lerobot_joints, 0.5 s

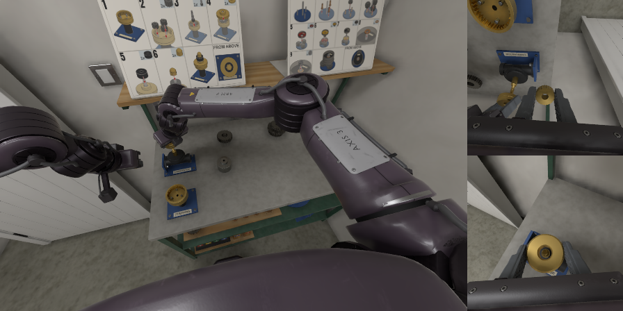R joints 96 -1 -104 68 -52 -9 -54, 622 149 1033, 46 31 -83, 56 -83 0, 56. L joints 121 65 -117 129 -69 -17 151, 488 246 1080, 52 1 -85, 1 100 1, 28. Torso joints 792. Base. Head -12 51. Camera 131 -12 1497, 61 -13 -78, -21 -98 0
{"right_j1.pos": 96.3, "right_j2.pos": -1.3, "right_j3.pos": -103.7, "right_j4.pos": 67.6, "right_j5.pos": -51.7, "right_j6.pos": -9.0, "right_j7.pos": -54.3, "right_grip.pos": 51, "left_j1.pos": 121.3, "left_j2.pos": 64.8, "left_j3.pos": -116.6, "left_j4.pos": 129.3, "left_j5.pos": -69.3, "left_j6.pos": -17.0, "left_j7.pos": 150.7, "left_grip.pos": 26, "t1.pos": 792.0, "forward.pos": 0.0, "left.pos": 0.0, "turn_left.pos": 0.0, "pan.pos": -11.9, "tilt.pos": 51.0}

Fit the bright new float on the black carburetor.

{"right_j1.pos": 96.2, "right_j2.pos": -2.2, "right_j3.pos": -103.7, "right_j4.pos": 66.4, "right_j5.pos": -51.4, "right_j6.pos": -8.8, "right_j7.pos": -54.6, "right_grip.pos": 46, "left_j1.pos": 121.3, "left_j2.pos": 64.8, "left_j3.pos": -116.6, "left_j4.pos": 129.3, "left_j5.pos": -69.2, "left_j6.pos": -17.0, "left_j7.pos": 150.7, "left_grip.pos": 15, "t1.pos": 792.1, "forward.pos": 0.0, "left.pos": 0.1, "turn_left.pos": 0.0, "pan.pos": -11.9, "tilt.pos": 51.0}
